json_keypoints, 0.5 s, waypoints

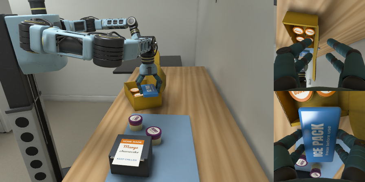R 498 -145 126, 0 -1 -100, 99 -15 0, 64, tips 19 -39 131, 19 41 131, -19 41 131, -19 -39 131. L 561 211 231, 10 -55 -83, 98 18 0, 30, tips 19 23 131, 19 -23 132, -19 -23 131, -19 23 131. Base. Camera 258 -965 474, 20 90 -38, 97 -24 -6
{"right": {"points": [497.7, -144.3, 245.7, 456.0, -138.6, 125.7, 539.1, -151.3, 125.7], "thumb": [18.6, -38.9, 130.6], "index": [18.6, 41.3, 131.3], "middle": [-18.6, 41.2, 131.3], "ring": [-18.6, -39.3, 131.2]}, "left": {"points": [549.1, 276.4, 330.7, 585.4, 215.2, 230.9, 536.2, 206.3, 231.0], "thumb": [18.6, 23.1, 131.3], "index": [18.6, -23.1, 131.5], "middle": [-18.6, -23.4, 131.2], "ring": [-18.6, 23.0, 131.2]}, "base": [0.0, 0.0, 0.000]}

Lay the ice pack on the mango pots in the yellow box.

{"right": {"points": [491.8, 9.8, 239.9, 457.4, 8.4, 119.9, 526.7, 10.6, 120.0], "thumb": [18.5, -22.4, 128.8], "index": [18.6, 16.0, 127.3], "middle": [-18.6, 17.7, 127.9], "ring": [-18.6, -19.4, 128.1]}, "left": {"points": [548.7, 277.5, 330.6, 585.1, 216.3, 230.9, 535.9, 207.4, 230.9], "thumb": [18.6, 23.1, 131.2], "index": [18.6, -23.7, 131.2], "middle": [-18.6, -23.2, 131.2], "ring": [-18.6, 22.7, 131.2]}, "base": [-0.1, 0.0, 0.000]}
